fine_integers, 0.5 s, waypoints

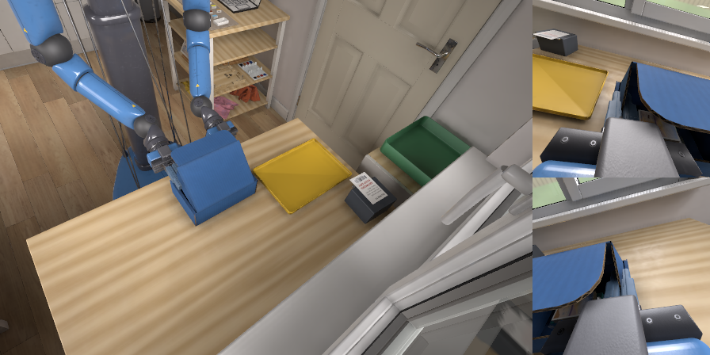R 510 -101 106, 97 -2 -23, -2 -100 -3, 6. L 510 104 104, 97 3 -23, 3 -100 3, 6. Base. Camera 1000 -291 834, -40 46 -79, 61 78 14
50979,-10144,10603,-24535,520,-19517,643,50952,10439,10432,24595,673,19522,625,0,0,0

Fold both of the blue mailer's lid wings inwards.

50947,-10149,10574,-24588,539,-19433,2043,50952,10439,10432,24601,693,19547,0,74,-3,-1
